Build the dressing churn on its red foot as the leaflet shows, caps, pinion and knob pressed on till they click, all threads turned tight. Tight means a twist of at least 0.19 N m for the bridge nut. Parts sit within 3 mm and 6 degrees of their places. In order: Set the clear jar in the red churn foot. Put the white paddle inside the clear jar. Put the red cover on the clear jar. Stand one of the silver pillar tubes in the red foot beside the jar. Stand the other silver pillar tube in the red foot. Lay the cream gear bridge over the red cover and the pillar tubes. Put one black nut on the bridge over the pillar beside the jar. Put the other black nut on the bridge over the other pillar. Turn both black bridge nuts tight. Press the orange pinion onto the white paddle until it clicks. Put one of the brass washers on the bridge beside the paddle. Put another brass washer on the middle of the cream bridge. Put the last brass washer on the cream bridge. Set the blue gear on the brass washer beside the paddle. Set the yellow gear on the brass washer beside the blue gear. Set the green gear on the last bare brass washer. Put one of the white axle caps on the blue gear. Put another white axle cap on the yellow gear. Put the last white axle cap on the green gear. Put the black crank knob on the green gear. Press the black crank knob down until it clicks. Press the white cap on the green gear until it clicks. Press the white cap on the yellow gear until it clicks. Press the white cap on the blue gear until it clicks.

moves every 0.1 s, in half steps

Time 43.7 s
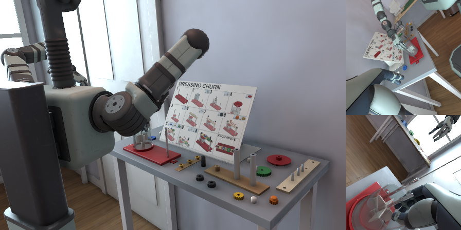C516 R462596530496600507431492572004t513531605i520549605m505547605r492536547e514508462 L380563584500600500407500536080t512511603i520410604m505411605r492466555e333512537

R501420494i500503500r500499504
R508412487500502500500t500498500r500499505
R521418477499504498500r500499504
R546444450499510498500t500497499i500503500m500504499r500499504e517490417
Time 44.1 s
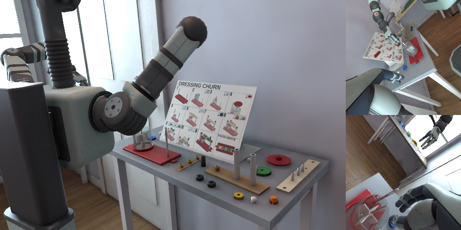C516 R464577528497600507432493573014t513526605i520553605m505553606r492534553e512500450 L380563584500600500407500536080t512511603i520410604m505411605r492466555e333512537

R571472426500516500500t500493499i500507500m500507499
R589486417498518501500t500492500i500508500m500508500
R596488417498518501500i500506500e538546384
R597490421499518498500e547580390
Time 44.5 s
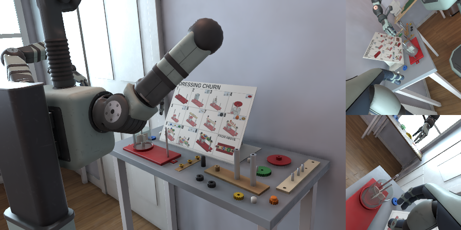C516 R482572512497600507442493581029t513519605i520560605m506561605r492533555e520506425 L381562583500600500407500536080t512511603i520410604m505411605r492466555e333512537

R600492426499518498500e546604402
R606492432497518499500e536610424
R611490436497518499500e524604443
R612490440496518498500e515586461
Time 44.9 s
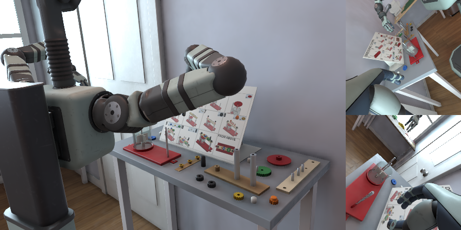C516 R504571498498600507453493588031t513517605i520561605m506561605r492533555e529529407 L381562583500600500407500536080t512511603i520410604m505411605r492466555e333512537

R614490444496520498500e507564474
R618490450496520498500e503538486
R619490455496518498500e500512493
R622490460499518498500
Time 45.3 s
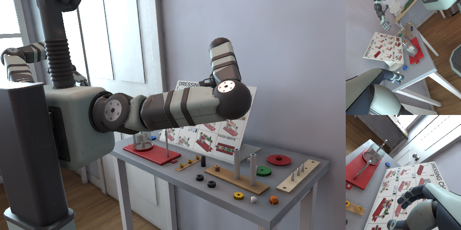C516 R529569487499600505466495594031t513517605i520561605m506561605r492533555e529539403 L381562583500600500407500536080t512511603i520410604m505411605r492466555e333512537

R624488466499518498500
R624490470496518498500
R626492476496518498500
R618504482498518497500
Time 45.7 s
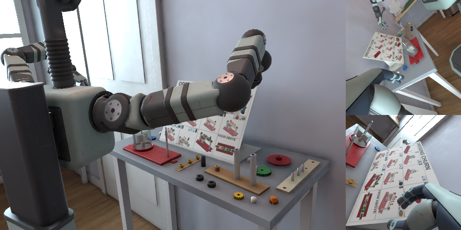C516 R556567481498600505478495598031t513517605i520561605m506561605r492533555e530534406 L381562583500600500407500536080t512511603i520410604m505411605r492466555e333512537

R607522487498516497500
R587560490499512498500e507488532
R570594494499510498500e510514522
R562610495499508498500
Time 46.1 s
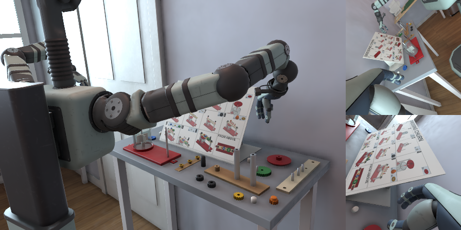C516 R576580480499600504488496599031t513517605i520561605m505561605r492533555e531532413 L381562583500600500407500536080t512511603i520410604m505411605r492466555e333512537

R557612496499508498500
R547602498499506498500
R533588499501506497500
R519566499
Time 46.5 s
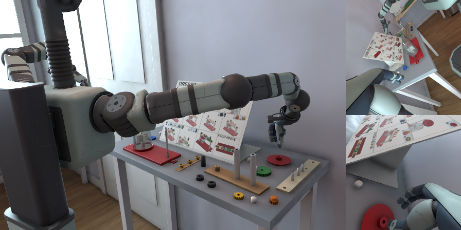C516 R585600479500600503492497600031t513517605i520561605m505561605r492533555e534539419 L381562583500600500407500536080t512511603i520410604m505411605r492466555e333512537

R508540497
R501518497
hold
R497498499
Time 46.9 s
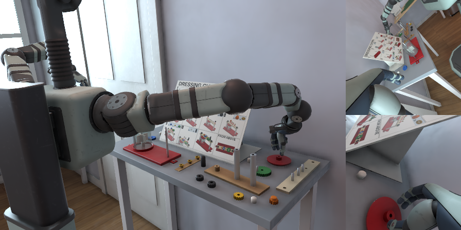C516 R587608479500600503493497600031t513517605i520561605m506561605r492533555e535541419 L381562583500600500407500536080t512511603i520410604m505411605r492466555e333512537

hold
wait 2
R497498499
R496498501
hold
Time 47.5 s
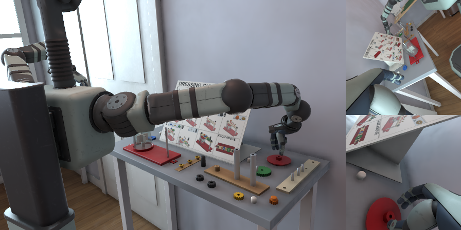C516 R587608479501600503493497600031t513517605i520561605m505561605r492533555e534541419 L381562583500600500407500536080t512511603i520410604m505411605r492466555e333512537

hold
hold
R498504497
R499510496501500502500
R501516497
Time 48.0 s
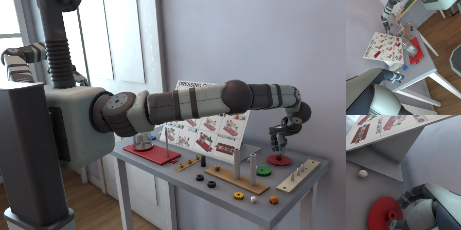C516 R587609479500600503493497600031t513517605i520561605m506561605r492533555e535542419 L381562583500600500407500536080t512511603i520410604m505411605r492466555e333512537

R501518497t500504500i500499500m500498500
R499516498i500496500m500496500
R499512498t500506499i500498500m500498499
R499508498t500502500i500500501m500499500
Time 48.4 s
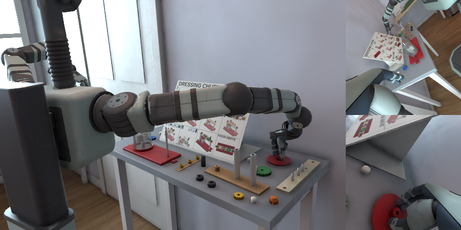C516 R588613479500600504493496600025t513521605i520559605m505559605r492533555e535544420 L381562583500600500407500536080t512511603i520410604m505411605r492466555e333512537

R497504499i500501500
Rt500505499i500497500m500497500r500500499
Rt500499500i500497500m500498500r500501500
Rt500501500i500498500
Rt500503500i500496500m500497500r500500501
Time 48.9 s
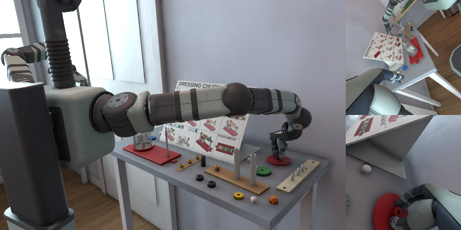C516 R588614479500600504493496600021t513523604i520557606m505557605r492534555e535544420 L381562583500600500407500536080t512511603i520410604m505411605r492466555e333512537

Rt500504500i500494500m500495500
Rt500504500
Rt500502500i500494500
Rt500499500i500494500m500501500
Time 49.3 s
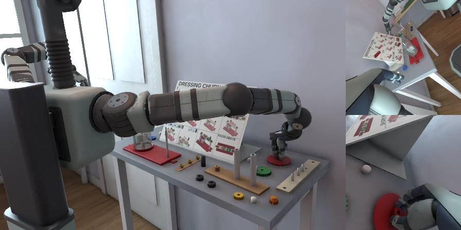C516 R588614479500600504493496600015t513525605i520552606m505554605r492534556e535544420 L381562583500600500407500536080t512511603i520410604m505411605r492466555e333512537

Rt500504499i500498499m500498499
Rt501510497i499497498m500495498r500500498
Rt501513496i499497498
Rt501509498r500500497
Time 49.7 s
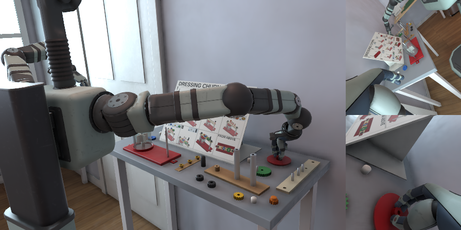C516 R588614479500600504493496600012t513527604i520551605m506553605r492534555e535544420 L381562583500600500407500536080t512511603i520410604m505411605r492466555e333512537

Rt501510497
Rr500500498
Rm499495498r500500498
Ri499495498r500500498
hold
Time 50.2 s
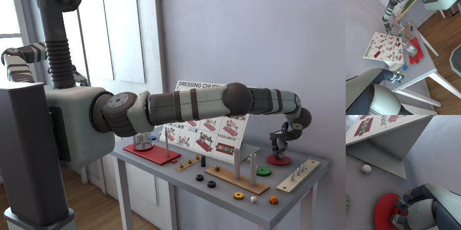C516 R588614479500600504493496600012t513527604i520551605m505553605r492534551e535544420 L381562583500600500407500536080t512511603i520410604m505411605r492466555e333512537

R498496497r500500498
R495482496r500500498
R489464498500498500500t501510497m500494498
R479444497500496500500r500501498
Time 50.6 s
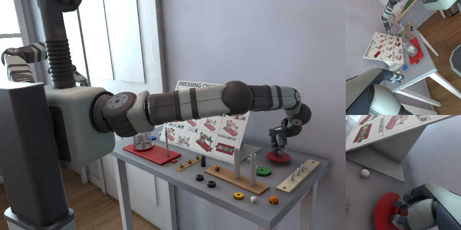C516 R586609478500600504492496600012t513527604i520550605m505553605r492534549e535542419 L381562583500600500407500536080t512511603i520410604m505411605r492466555e333512537

R468426495500492500500
R455410494500490500500
R445398493498488501500t500512497r500501499
R440394492498486501500t501513496i499494498m500493497e489474481
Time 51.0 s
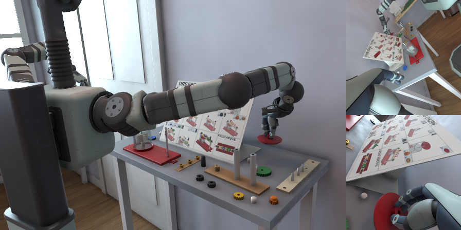C516 R577589477499600503485496599012t513527604i520550605m505553605r492535547e532536413 L381562583500600500407500536080t512511603i520410604m505411605r492466555e333512537

R436394494500486500500r500501499
R427410495500484500500
R416428496498480501500
R402458500498476501500
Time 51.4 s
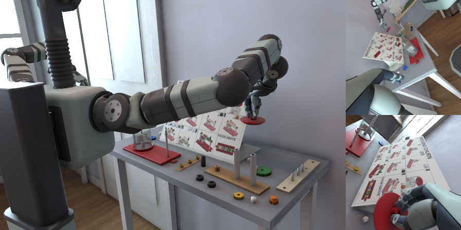C516 R560571477499600503472497596012t513527604i520550605m505553605r492536547e530533407 L381562583500600500407500536080t512511603i520410604m505411605r492466555e333512537

R388482505500474500500
R384494510500472500500
R386496516501470502500
R385498521499470503500
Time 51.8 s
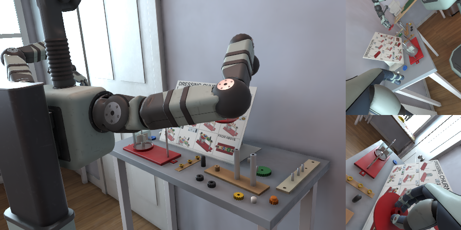C516 R536570479499600503452497588012t513527604i520550605m505553605r492536547e529538402 L381562583500600500407500536080t512511603i520410604m505411605r492466555e333512537

R386498528499470503500
R388498534501470502500
R390498537501472502500
R392498543501472502500
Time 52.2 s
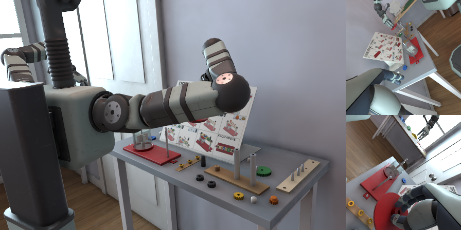C516 R512570486498600502435497576012t513527604i520550605m505553605r492536547e529535404 L381562583500600500407500536080t512511603i520410604m505411605r492466555e333512537

R393496549501470502500e504454545
R398498556499470503500e505448562
R398498560499470503500
R400498566502470503500
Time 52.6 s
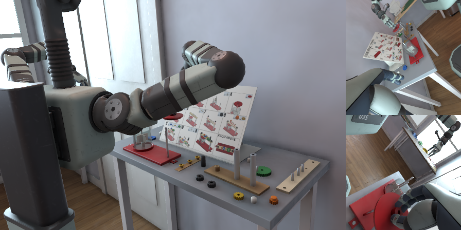C516 R491569498498600501419498559012t513527604i520550605m505553605r492536547e529524416 L381562583500600500407500536080t512511603i520410604m505411605r492466555e333512537

R403498571502470503500
R408496575501472502500
R412498578501472502500t500513495
R416498580502472503500
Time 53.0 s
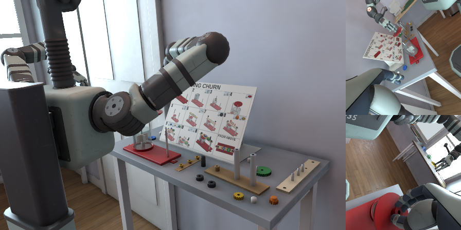C516 R471569514497600501409497541011t513527604i520550605m505553605r492536547e525512439 L380562583500600500407500536080t512511603i520410604m505411605r492466555e333512537

R422502581501474504500
R438516565501480502500
R458530545501486502500
R479534523501492502500
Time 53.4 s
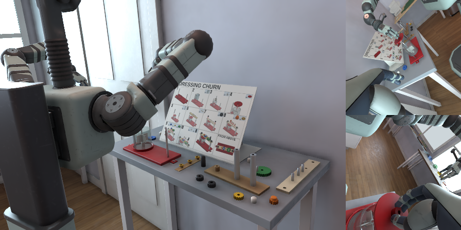C516 R459574527496600500404496528011t512527604i520550605m505553605r492536547e517510459 L380563584500600500407500536080t512511603i520410604m505411605r492466555e333512537

R494530506
R501518497
hold
hold
